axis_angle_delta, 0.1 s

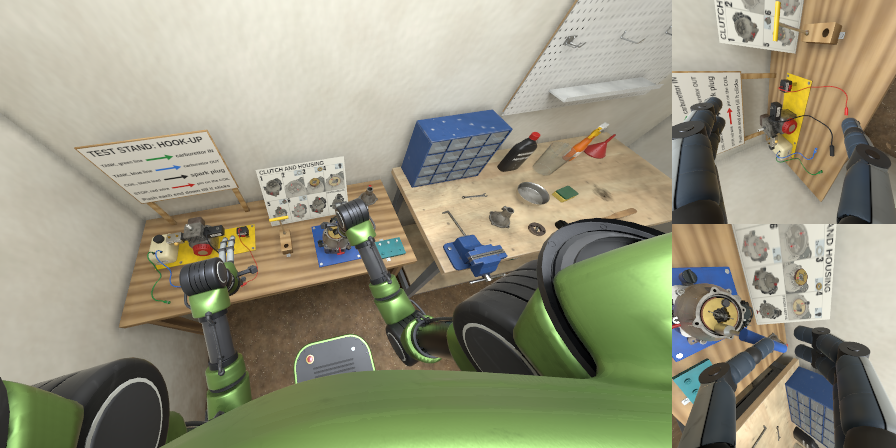R 565 -130 1139, 81 -1 -59, 59 -2 81, 22, tips 0 -20 145, 12 19 147, -12 19 146. L 446 247 1147, 76 5 -64, -64 -4 -76, 126, tips 0 75 145, 12 -74 147, -12 -74 147. Base. Head -12 58. Camera 99 -14 1834, 52 -11 -85, -21 -98 0

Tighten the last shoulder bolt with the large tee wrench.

right position: -0.6 -0.8 0.0; rotation: -0.02 -0.01 1.00 31.7; gripper: 2.2; thumb: 0.0 0.0 0.0; index: 0.0 -0.1 0.0; middle: 0.0 0.0 0.1
left position: 0.0 0.0 0.0; rotation: 0.66 0.35 0.66 0.1
